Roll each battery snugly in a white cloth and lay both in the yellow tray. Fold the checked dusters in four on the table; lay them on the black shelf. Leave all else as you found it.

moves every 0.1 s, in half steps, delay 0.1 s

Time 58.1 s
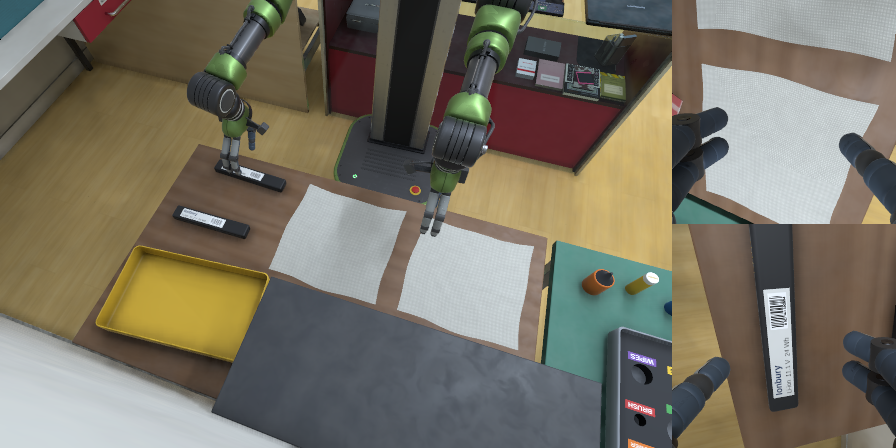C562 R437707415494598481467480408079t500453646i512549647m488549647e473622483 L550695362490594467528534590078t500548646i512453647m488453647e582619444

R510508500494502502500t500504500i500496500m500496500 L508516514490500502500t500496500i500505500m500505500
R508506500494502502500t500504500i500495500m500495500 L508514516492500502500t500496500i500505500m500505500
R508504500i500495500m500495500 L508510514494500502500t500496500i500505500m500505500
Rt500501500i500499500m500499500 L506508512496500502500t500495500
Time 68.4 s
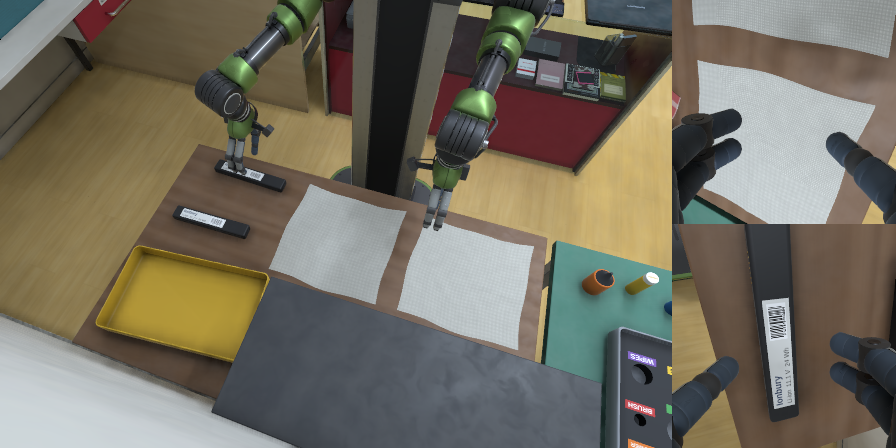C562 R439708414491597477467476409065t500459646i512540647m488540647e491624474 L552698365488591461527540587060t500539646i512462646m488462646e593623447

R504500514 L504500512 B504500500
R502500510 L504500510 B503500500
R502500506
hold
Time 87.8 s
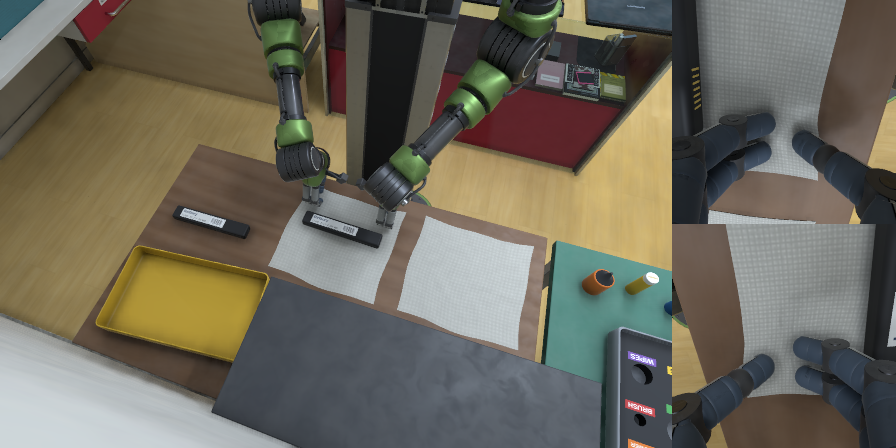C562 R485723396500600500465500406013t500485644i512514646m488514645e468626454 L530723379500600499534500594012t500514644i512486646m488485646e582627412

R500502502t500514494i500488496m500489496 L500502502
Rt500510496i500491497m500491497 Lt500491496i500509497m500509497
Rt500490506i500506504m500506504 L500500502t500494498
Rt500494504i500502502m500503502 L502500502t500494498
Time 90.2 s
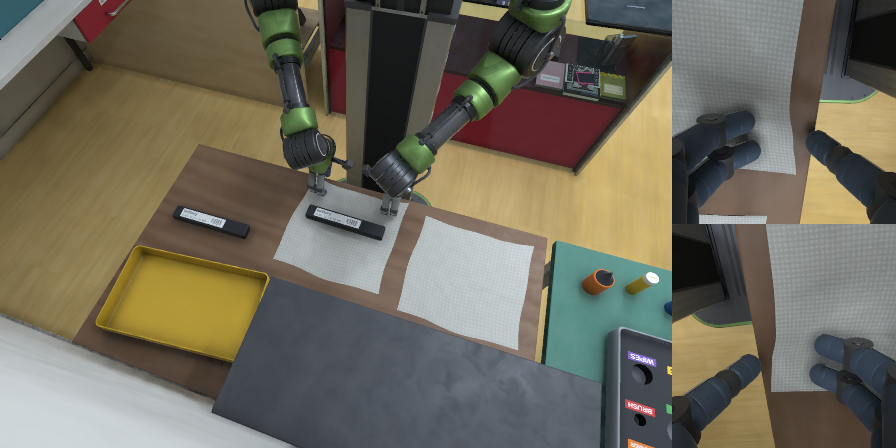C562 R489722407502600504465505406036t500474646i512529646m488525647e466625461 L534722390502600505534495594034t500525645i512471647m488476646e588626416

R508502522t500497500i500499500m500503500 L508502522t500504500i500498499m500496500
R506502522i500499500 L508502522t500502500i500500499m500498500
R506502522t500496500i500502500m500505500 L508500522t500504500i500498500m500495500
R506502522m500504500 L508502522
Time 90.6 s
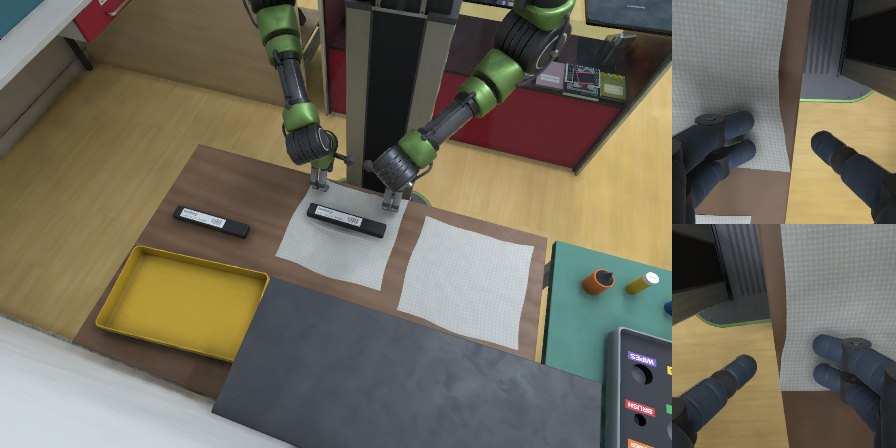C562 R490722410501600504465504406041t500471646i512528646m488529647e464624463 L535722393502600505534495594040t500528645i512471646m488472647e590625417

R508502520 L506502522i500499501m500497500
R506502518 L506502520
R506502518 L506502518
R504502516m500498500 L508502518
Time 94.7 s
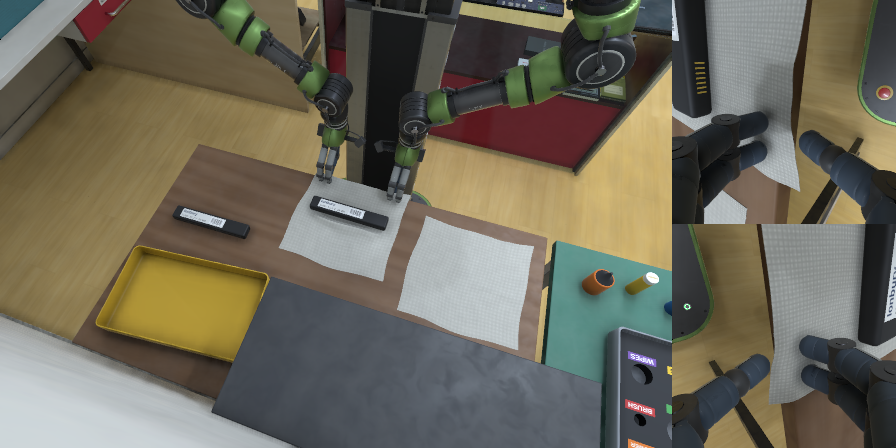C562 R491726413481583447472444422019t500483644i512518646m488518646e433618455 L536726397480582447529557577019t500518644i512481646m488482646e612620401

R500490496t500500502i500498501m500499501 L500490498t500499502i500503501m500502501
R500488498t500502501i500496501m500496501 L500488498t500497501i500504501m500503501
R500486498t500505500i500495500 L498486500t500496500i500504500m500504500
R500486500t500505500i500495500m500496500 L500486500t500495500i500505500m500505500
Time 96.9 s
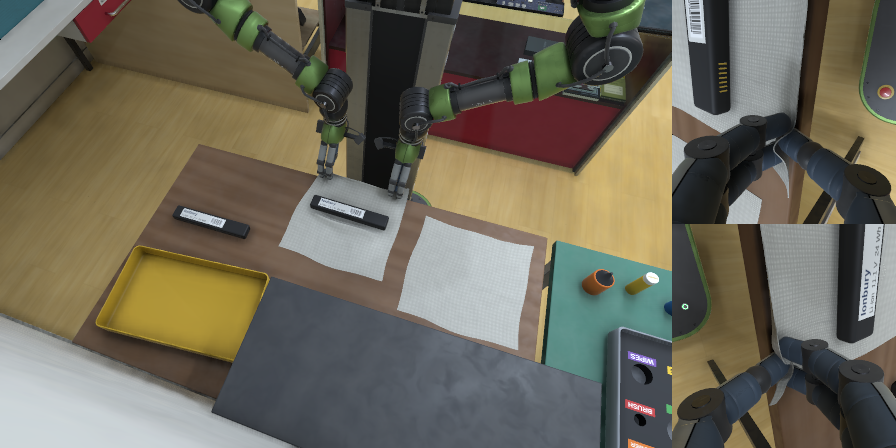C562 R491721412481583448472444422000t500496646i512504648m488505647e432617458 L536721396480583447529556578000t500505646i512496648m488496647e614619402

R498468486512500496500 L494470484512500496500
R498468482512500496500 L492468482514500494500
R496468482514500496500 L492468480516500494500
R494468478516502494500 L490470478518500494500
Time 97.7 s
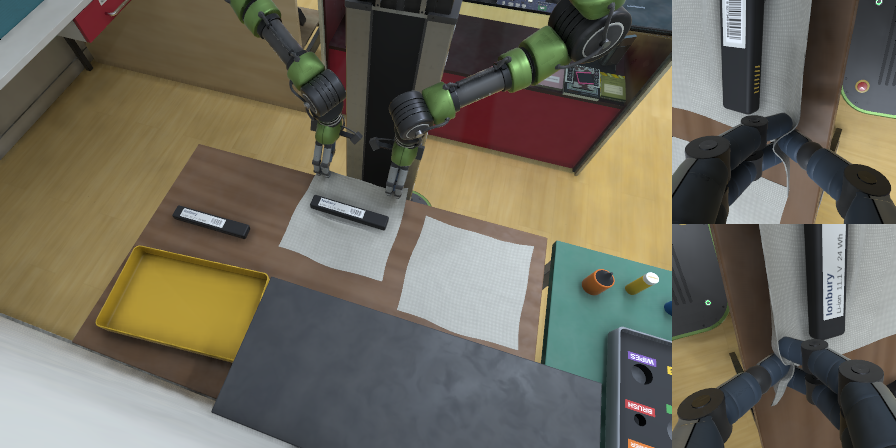C562 R489712407486591462468459415000t500496646i512504648m488505647e444616474 L533712390486592462532540586000t500504646i512497647m488496647e612619417

R489480466522500494500 L489480466522498492500
R487486464522500494500 L487484466520498492500
R485490462522500494500 L487488464520500492500
R485492462520500492500 L487492462520500492500
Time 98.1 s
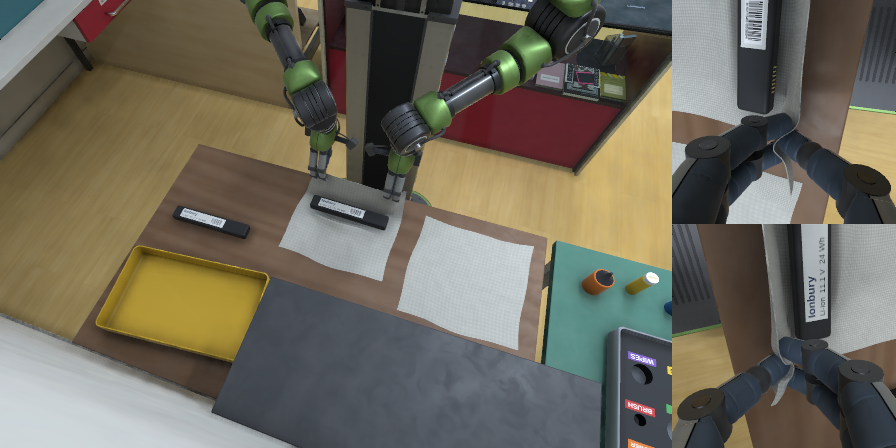C562 R487708402490596473466472410000t500496646i512504648m488505647e456619475 L532708385490596474533528590000t500504646i512497647m488496647e603622422

R485492462520500492500 L485494460520500492500
R485496462518500494500 L485496462518500492500
R485496462518500496500 L485498462518500492500
R485500462518500496500 L487502462516500494500
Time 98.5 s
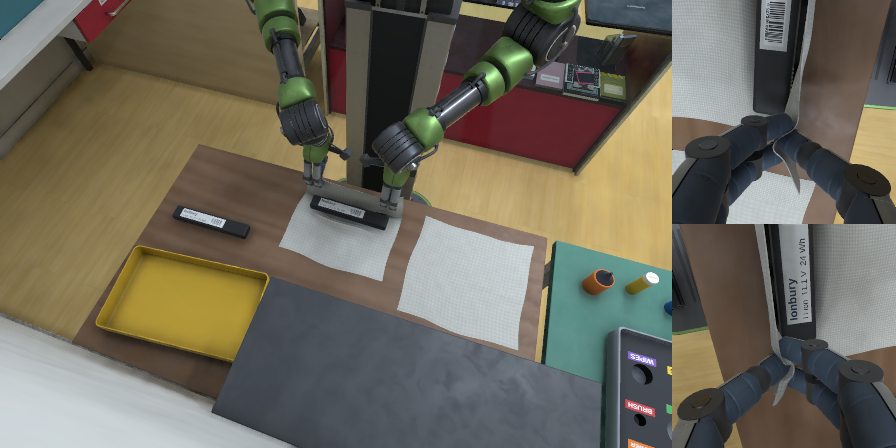C562 R485707396495599484465484408000t500496646i512504648m488505647e464623468 L529707379494599485534516593000t500504646i512497647m488496647e593625420

R487504462518500494500 L487506462516500494500
R487512464518502494500 L487510464516500494500
R487516468516502496500 L487516466516500494500
R489522470514500496500t500523487 L489520470516500494500
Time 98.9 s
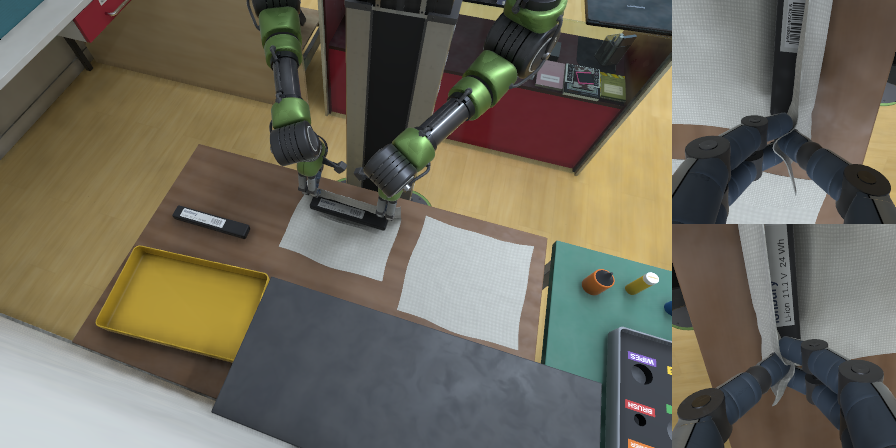C562 R483708390498600495465494407000t500496646i512504648m488505647e468625458 L527708373498600495535506594000t500504646i512497647m488496647e584626414

R490524474514500496500 L492524474514500494500
R492528480512500496500 L492526480510500496500
R494528486 L494526486508500498500
R496524492 L498524492
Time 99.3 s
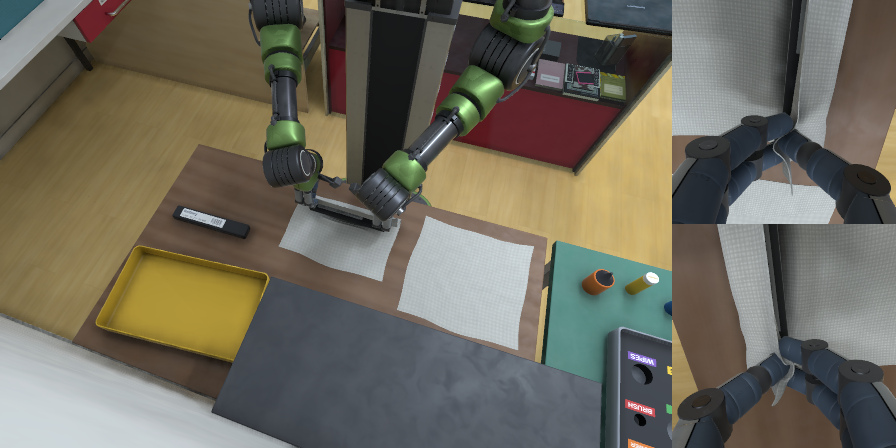C562 R481712385501600503465503406000t500496646i512504648m488505647e470627448 L526712368501600503535497594000t500504646i512497647m488496647e576627407

R498518496 L500520496
R500512498 L500514498
hold
hold
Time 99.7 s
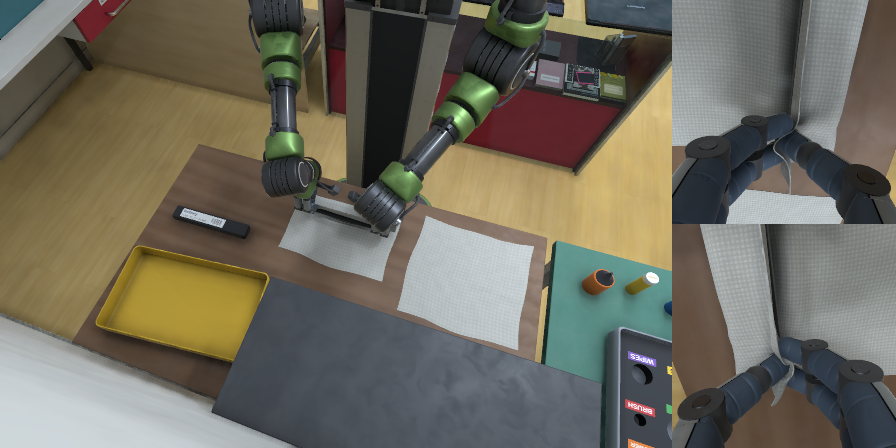C562 R481715384501600504465504407000t500496646i512504648m488505647e470627444 L525716367501600505535495594000t500504646i512497647m488496647e573627405

hold
hold
R500500500 L500498500
R500500498i500481490 L500498498t500478487m500518491
R498500496500498498500t500516491i500487493m500487493 L498500494498500500500t500485491i500512493m500512493
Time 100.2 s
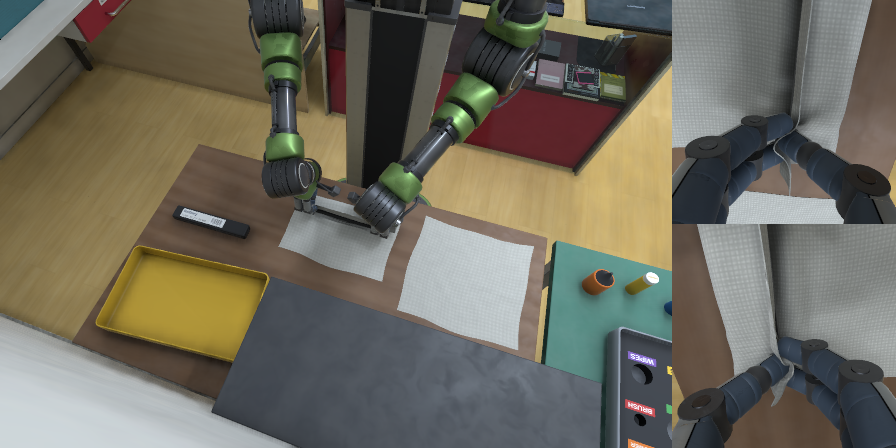C562 R481716383501600504465504407000t500496646i512504648m488505647e470627444 L525716367501600505535495594000t500504646i512497647m488496647e573627404

R498500492t500506497i500495497m500495497 L496500490t500494496i500504497m500505497
R496500488t500490499i500509499m500508499 L496500488t500509499i500490499m500492499
R496500486498500500500t500496500i500503499m500502499 L494500486496500500500t500504500i500495500m500497500
R496502486496500502500t500487500i500512499m500510500 L494502486t500513501i500487500m500488500
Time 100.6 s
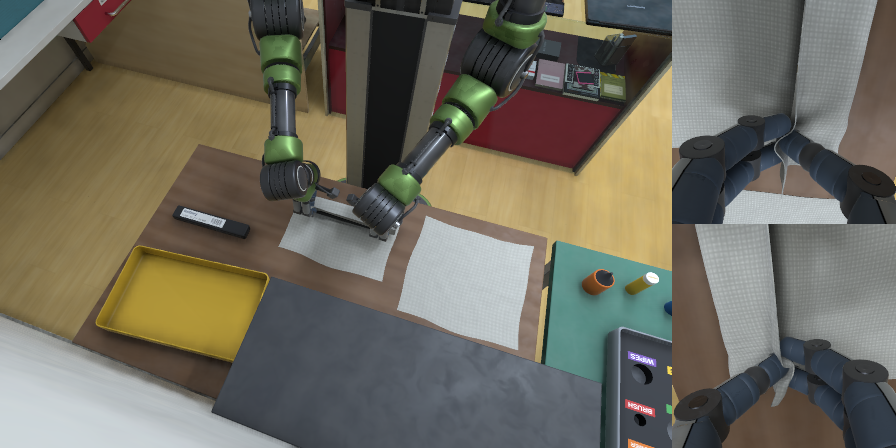C562 R480716382502600504465505406000t500493645i512506647m488507646e470627443 L524716365502600504535495594000t500507644i512494646m488493646e572627403

R496502486t500495501i500505500m500504501 L494504486494500502500t500506501i500494501m500495501
R496504486494500502500t500490500i500511500m500511500 L496504486494500502500t500511500i500490500m500490500
R496506486494500502500t500497500i500504500m500504500 L496506486494500502500t500503500i500496500m500497500
R496508486t500492500i500508500m500509500 L496506484t500507500i500492500m500492500
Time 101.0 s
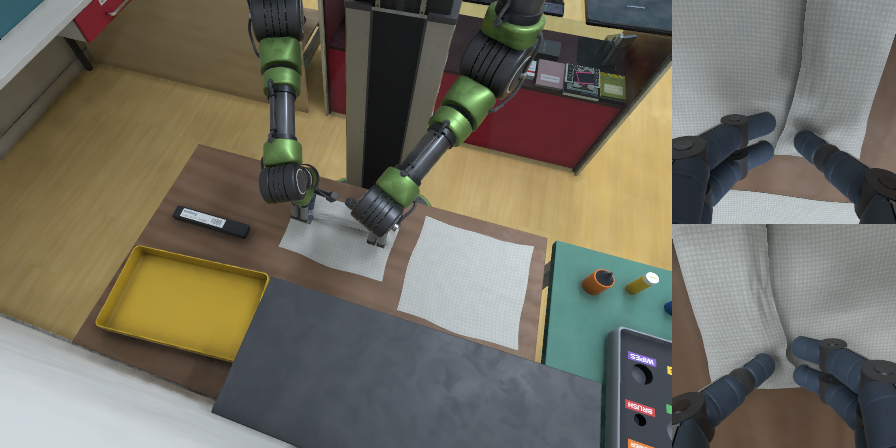C562 R479717379501600502465502406015t500483646i512515646m488515647e470627441 L523717362501600501535499594016t500517645i512484647m488485647e571627402

R496508484t500497500i500503500m500504500 L496510484t500503500i500496500m500496500
R494510484t500492500i500507500m500508500 L496510484t500507500i500493500m500492500
R494510482t500497500i500504500m500503500 L494510482t500503500i500497500m500496500
R494506480496500502500t500493500i500507500m500507500 L494504480496500502500t500507500i500494500m500493500
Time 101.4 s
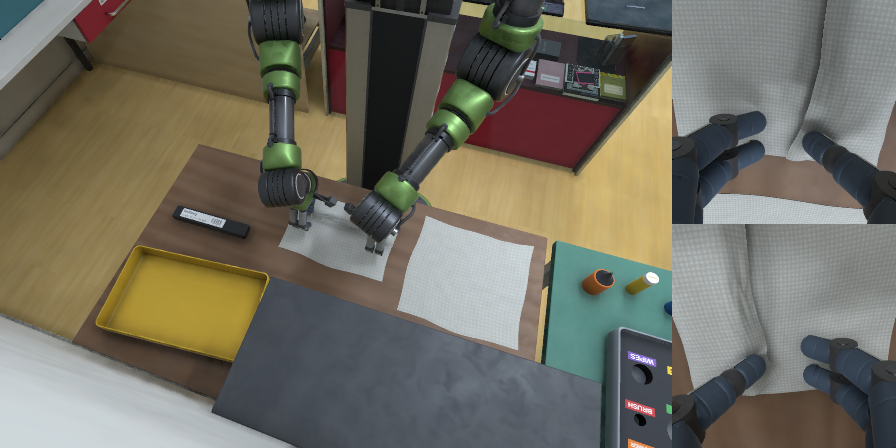C562 R478718376501600501465501406028t500477646i512521646m488522647e470627439 L522719359500600500535500594028t500523645i512478647m488478647e570627401

R494500478494500502500t500497500i500504500m500503500 L494500478494500502500t500504500i500496500m500497500
R494496478492500504500t500494500i500506500m500506500 L494496478490500504500t500506500i500494500m500495500
R494492480490500504500t500497500i500503500m500503500 L492492480490500504500t500503500i500496500
R494490482t500496500i500504500m500504500 L494490482492500504500t500504500i500496500m500496500
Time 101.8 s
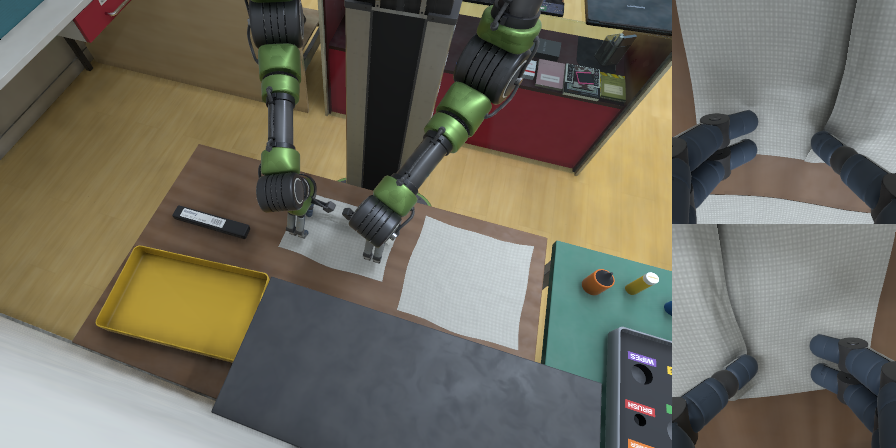C562 R477719373499600498465497406039t500471646i512527647m488527647e470627436 L521719356499600497535503594039t500529646i512473647m488473647e568626399

R496486486492500502500t500497500i500503500m500503500 L496486484494500502500t500503500i500497500m500496500
R496480488t500497500i500503500m500503500 L496480486494500502500i500497500
R496476490496500502500t500497500i500503500m500503500 L496476490t500502500i500497500m500497500
R498474490496500502500 L498474492496500500500t500502500
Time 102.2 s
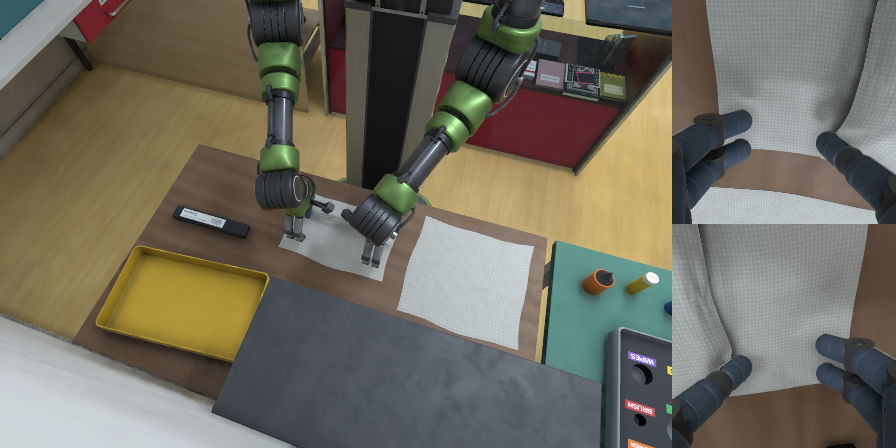C562 R476716370498600494466493406046t500468646i512531647m488531647e470627437 L520716353497600493534507594046t500532646i512469647m488469647e569627399

R498474494i500502500m500502500 L498474496
R500476496 L500478498498500500500
R500482498 L500482500
R500488500 L500488500
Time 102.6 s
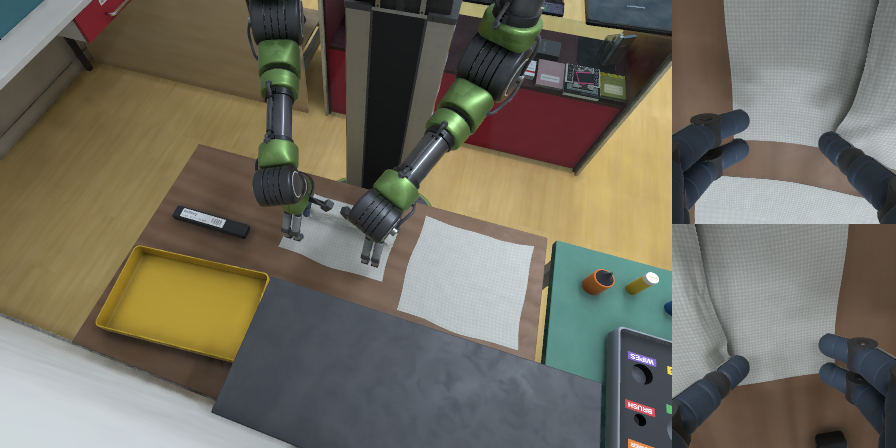C562 R476712369497600492466492406050t500466646i512533647m488533647e470627438 L520713352497600492535509593049t500534646i512467647m488468647e570627400

hold
hold
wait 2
R500502502t500499500i500501500m500501500 L500502502502500500500t500501500i500499500m500499500
R498506502502500498500t500497500i500502500m500502500 L498506500t500503500i500498500m500497500
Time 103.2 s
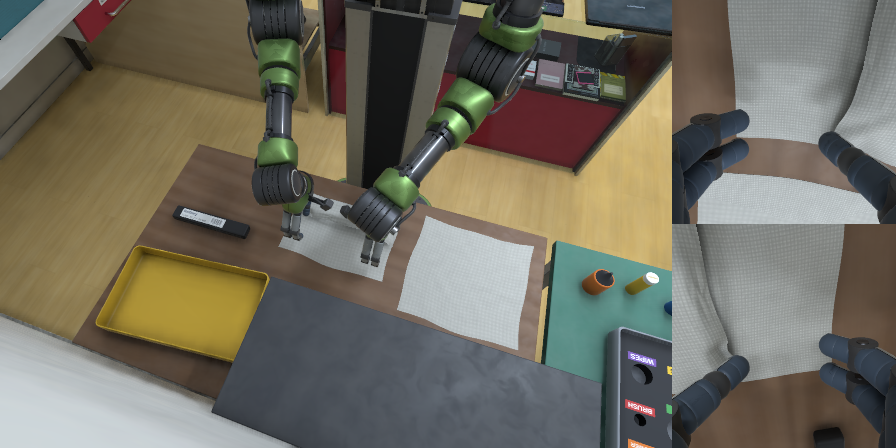C562 R476711368497600492466492406050t500466646i512533647m488533647e470627438 L520712351497600492534509593049t500534646i512467647m488468647e570627400

R496512500506500498500 L496512500506500498500
R494518500508500498500t500496500i500503500m500503500 L496516498508502498500t500504500i500496500m500496500
R494522498508502498500i500503500m500503500 L494522498508502498500i500497500
R494526500506502498500t500497500i500503500m500504500 L494526496508502498500t500503500i500496500m500497500
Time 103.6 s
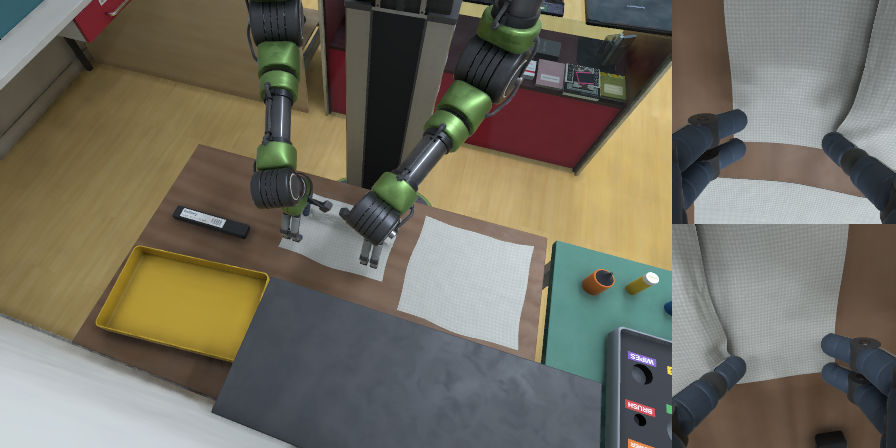C562 R475713368498600495466494406054t500464646i512535646m488535647e470627436 L519713351498600494535506594054t500536646i512466647m488465647e568626398

R496528498504502498500 L496528498
R498530500i500502500 L498528496
R498528500502500500500 L500526498502500500500
R500524500 L500524498
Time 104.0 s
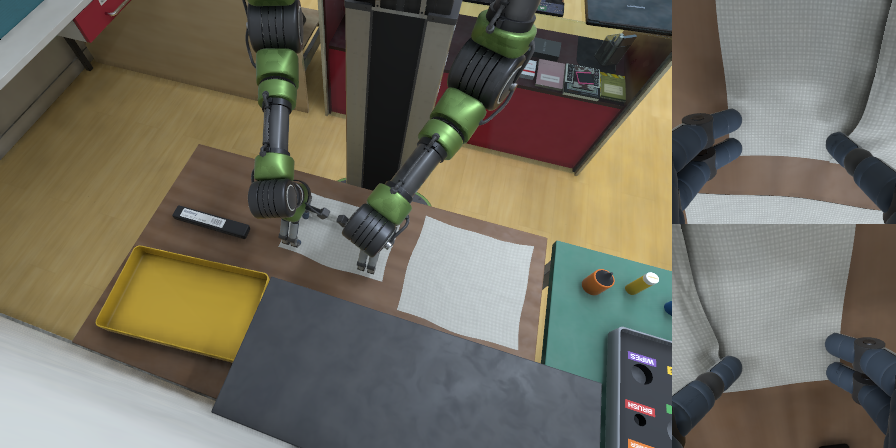C562 R474718368499600498465498407060t500461646i512537646m488538647e470627432 L518718351499600498536502593060t500539646i512462647m488462647e565626394

R500518498 L500520500
R500514500 L500514500
R500508500 L500508500
hold
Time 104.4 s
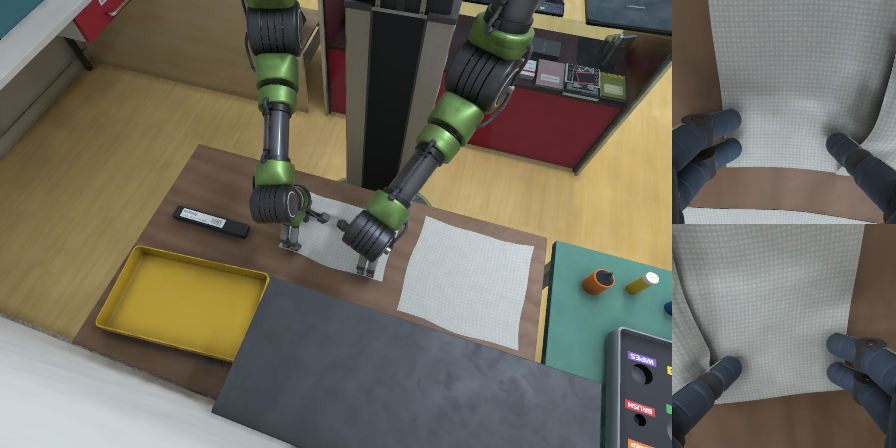C562 R474721368499600498465498406060t500461646i512538646m488538647e470627429 L518721350499600499536502593060t500539646i512462647m488462647e563625392

hold
hold
hold
R500502500 L500502502
R500506500 L500506502
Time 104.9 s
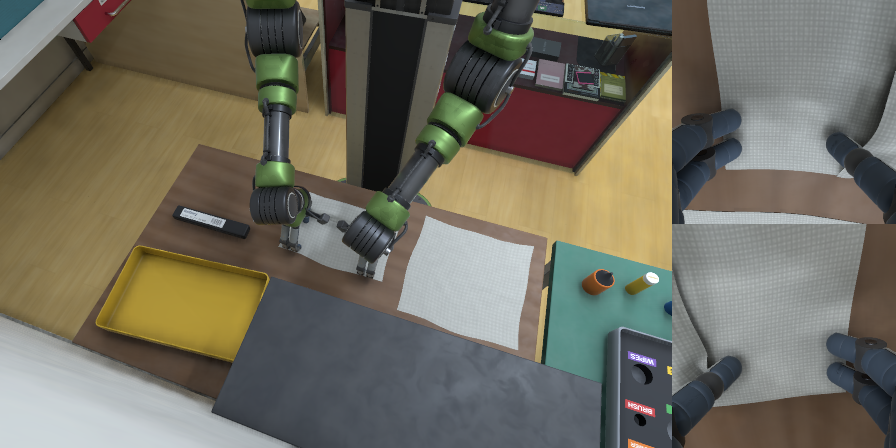C562 R474722368499600498465498406060t500461646i512538646m488538647e470626429 L518722350499600499536502593060t500539646i512462647m488462647e562625392

R500510502 L500510502
R502510502 L500510500
R502510502 L502510502
hold
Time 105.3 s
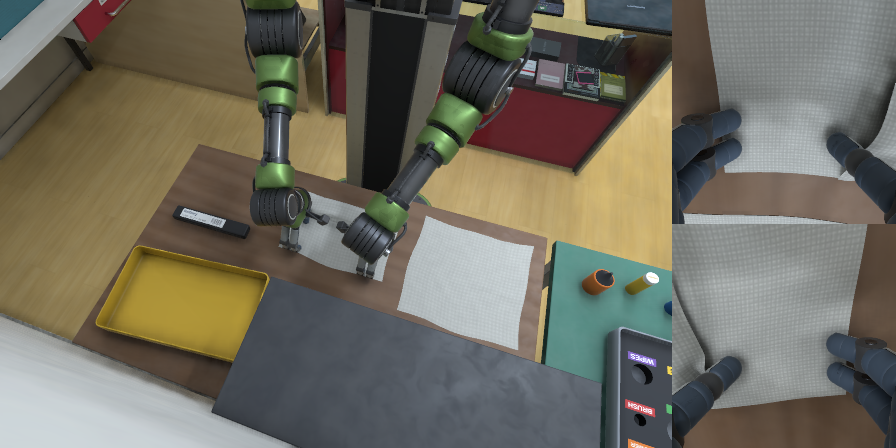C562 R474723367499600499465499406060t500461645i512538646m488538647e470626428 L518723350499600499536501593060t500540645i512462647m488462647e562625391

R500506502 L502506502
hold
L502504502
Lt500499501
R502504504 Lm500499500
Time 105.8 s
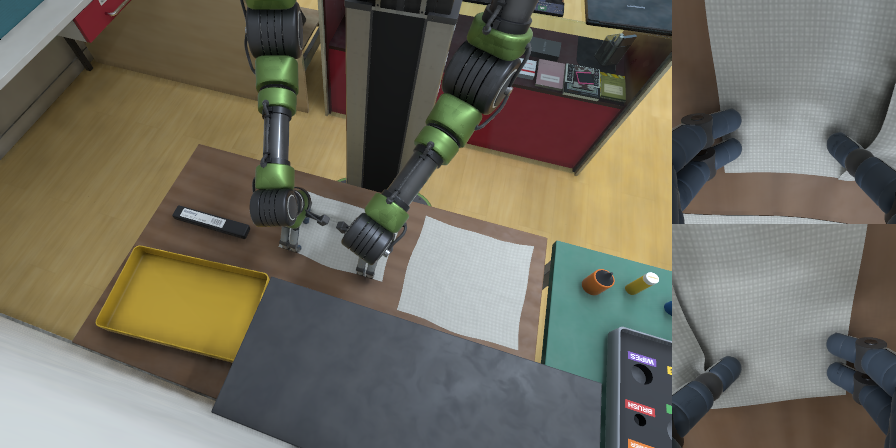C562 R474723367499600499465499406061t500460645i512538646m488538646e470626428 L518723350499600499536501593060t500540645i512462647m488462647e562625391

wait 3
Rm500499500
R500504502502500498500 L500504502500500500500
Rt500500501 L500504502502500500500
R500504502504500498500 L500504500502500498500
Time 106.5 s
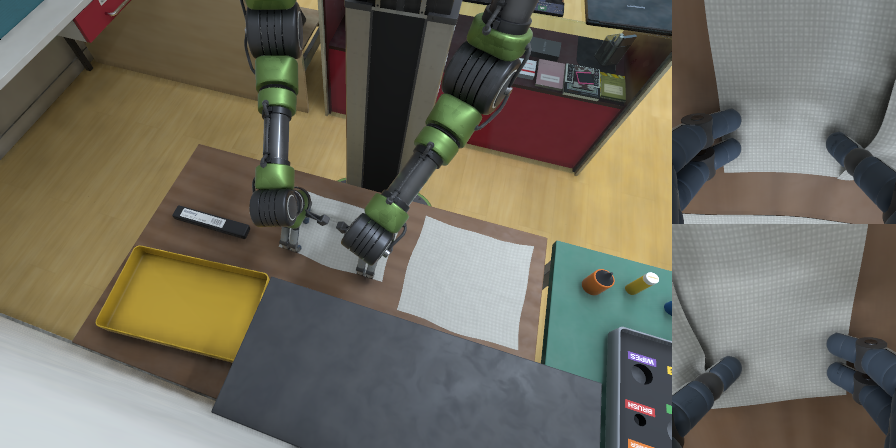C562 R474723367500600499465499406061t500461645i512538646m488538646e470626428 L518723350500600500536500593060t500539646i512462647m488462647e561625391

R502504504t500503500i500498500m500498500 L502504502t500497500i500502500m500502500
R502504506t500508499i500494500m500494500 L502504504t500492499i500506500m500506500
R502504508t500516497i500489499m500489499 L504504506t500485497i500511499m500511499
R504504510t500522494i500483497m500482497 L504504508502500500500t500478494i500517497m500517497
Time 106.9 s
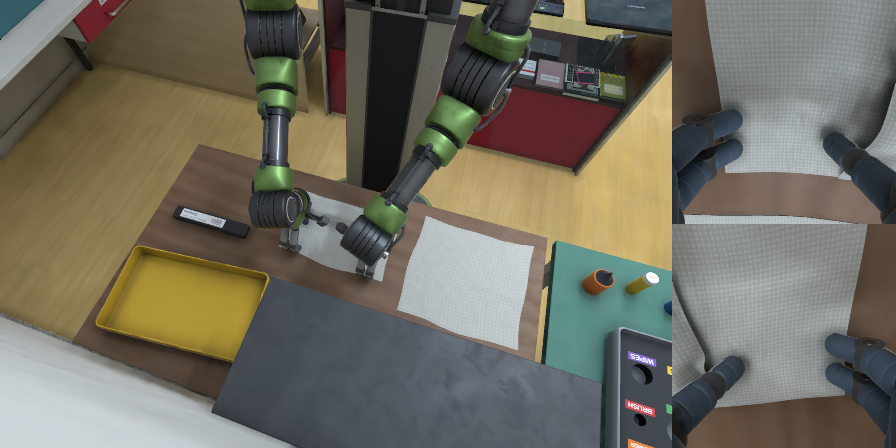C562 R474723367500600500465500406054t500465645i512536646m488536646e470626427 L518723350500600500536500593054t500535645i512464646m488464646e561624390

R504504512t500519495i500483497m500483497 L506502510t500481495i500517497m500517497
R504504510t500510498i500489499m500489499 L504502510t500490498i500511499m500511499
R502502510t500502500i500495500m500496500 L504502510t500498500i500504500m500504500
R502500508t500493503i500503502m500504502 Lt500506503i500497502m500496502
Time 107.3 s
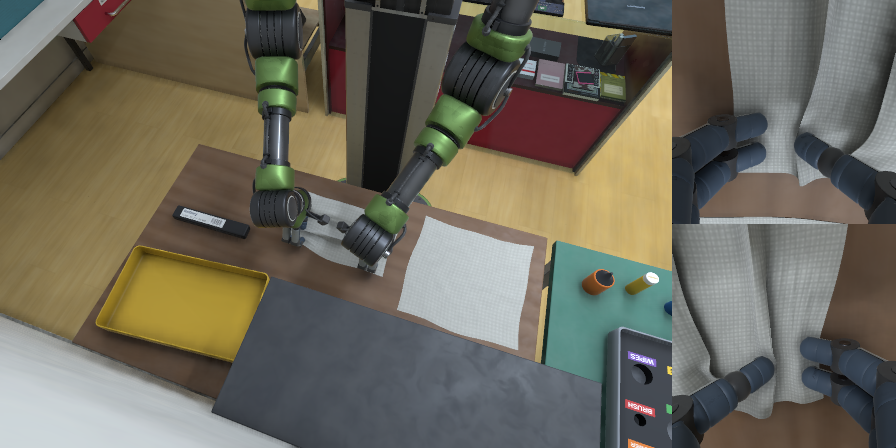C562 R474723368500600501465501406017t500485641i512519644m488519644e470626428 L518723351500600501536499593017t500516641i512481644m488481644e561625390

R502502510t500488504i500508502m500508502 L504502508t500511504i500492502m500492502
R504502508t500488504i500509503m500509503 L504502508t500512504i500491502m500491502
R502504508t500494502m500507502 L504502508t500507502i500493502m500493502
R502504506t500497501i500506502m500506502 L502504508i500495502m500495502
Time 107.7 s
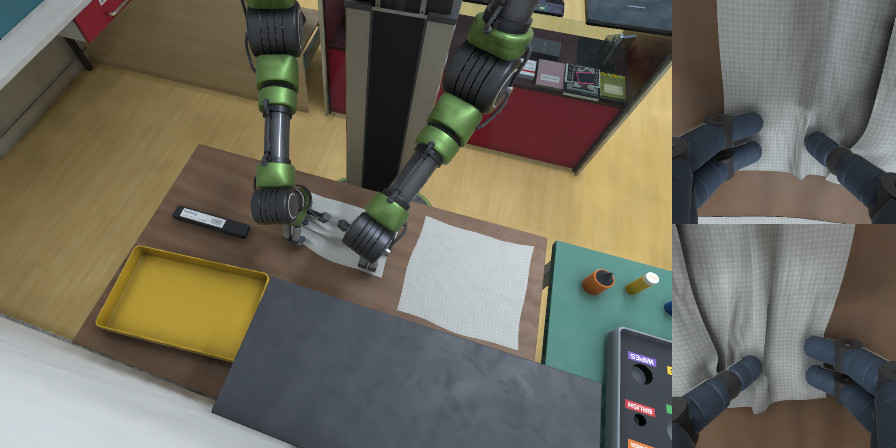C562 R475723370500600501465501406032t500475645i512523645m488523645e470626429 L519723352500600501536499593032t500525645i512476645m488476645e562625391

R502506506t500501500i500501501m500501501 L502506508t500499500i500500501m500500501
R502504506t500506499i500496500m500496500 L504506508t500493498i500505499m500505499
R502504506t500511497i500492499m500492499 Lt500487496i500509498m500509498
Rt500512496i500491498m500491498 Lt500486496i500511498m500511498
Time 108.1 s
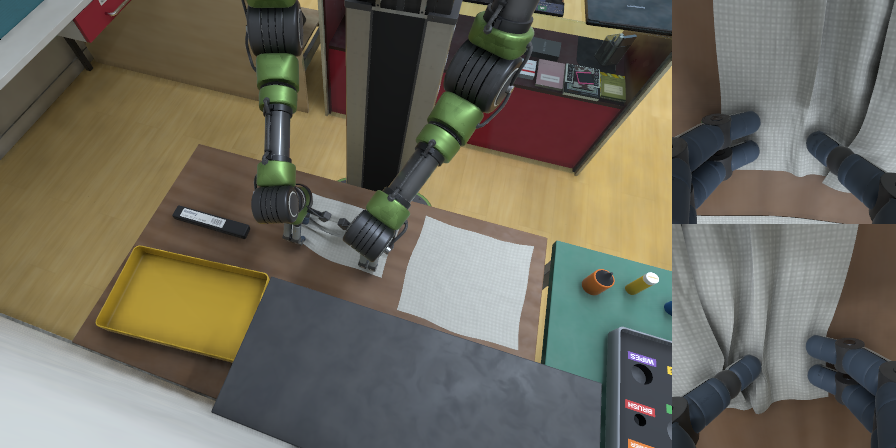C562 R475723370500600500465501406029t500477644i512523646m488523646e470626430 L519723353500600501535499594029t500523644i512476645m488477645e563625392

Rt500508498 Lt500491498i500507499m500507499
Rt500502500i500497500m500497500 Lt500498500i500503500m500503500
Rt500498502i500501501m500501501 Lt500502502i500500501m500500501
Rt500496502i500502502m500502502 Lt500504503i500499502m500498502
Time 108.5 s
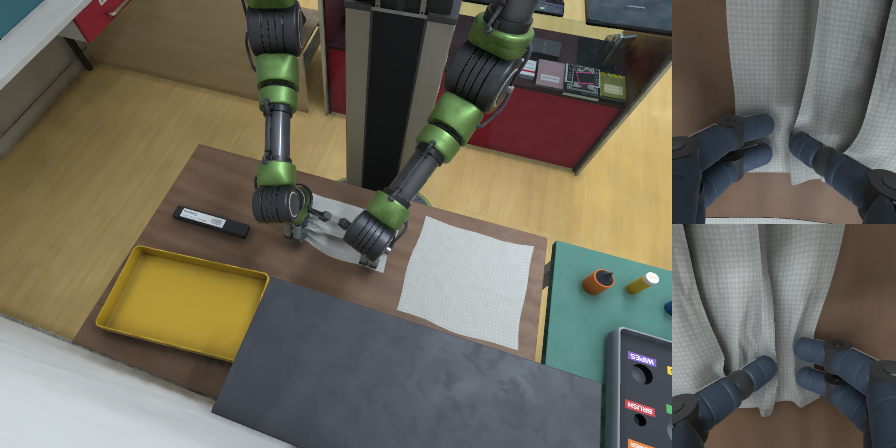C562 R475723371501600501465501406013t500486642i512515644m488516644e470627430 L519723353500600501535499593010t500512641i512485644m488485644e563625392

Rt500497502 Lt500504502i500498502
Rt500497502i500502502m500502502 Lt500503502
hold
Lt500503501i500498501m500498501
R500504502
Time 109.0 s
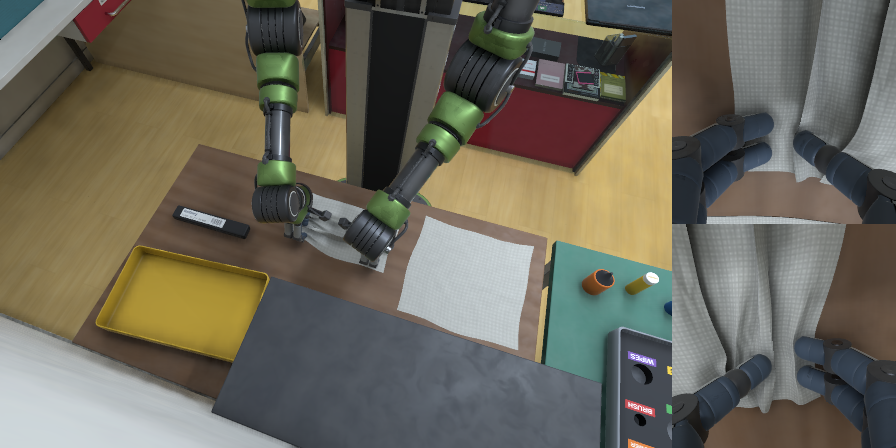C562 R475723371501600501465501406017t500482645i512516645m488516645e470627430 L519723353500600501535499593014t500515644i512484645m488485645e563625392

R500504504 L502504504t500503501i500497501m500497501
R502502506t500498501 L502502506498500500500t500503502i500498502m500497502
R502502506498500500500i500503501 Lt500504502i500496502m500496502
R502502508t500500501i500500501m500500501 L502502508t500500501i500500501m500500501
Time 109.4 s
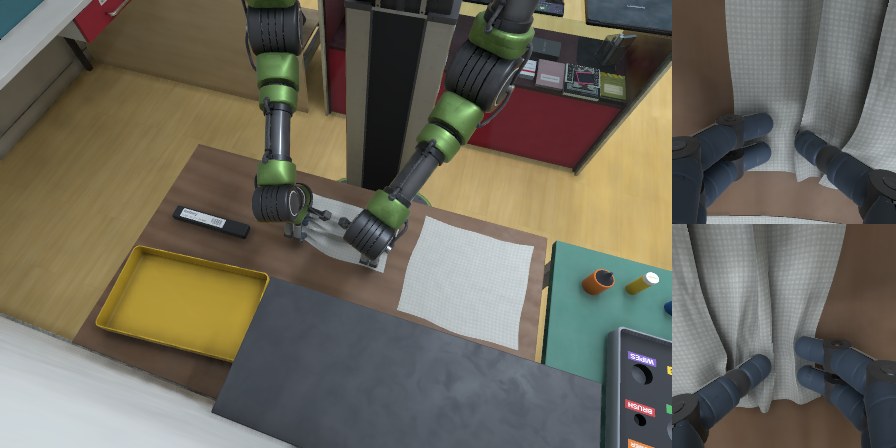C562 R475723371501600501465501406018t500482645i512516646m488517646e470627430 L519723353500600501535499594016t500516644i512484646m488484645e563625393

R502502508t500504499i500498500m500498500 L504504508t500492497i500506498m500506498
R502504508t500512495i500491497m500491497 L504504510t500486494i500511496m500512496
R502502508t500519491i500485494m500485494 L504502508t500482492i500514495m500515495
R504502508t500517492i500486495m500486495 L502500508i500511496
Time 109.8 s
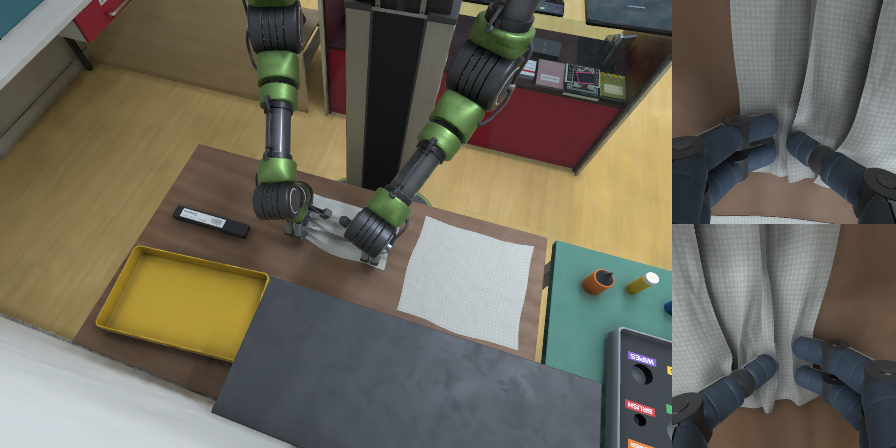C562 R475723372501600500465500406006t500489642i512512645m488512645e470627432 L520723354500600500535500594000t500507641i512490644m488490644e564625394

R504500508i500490497 L502500508t500491497i500508498m500508498
Rt500506498i500493498m500493498 Li500508498m500508497
R502502506t500506498i500493498 L502502506t500493497m500509497
Rt500507498m500493498 L502504504t500492497i500508497m500509497
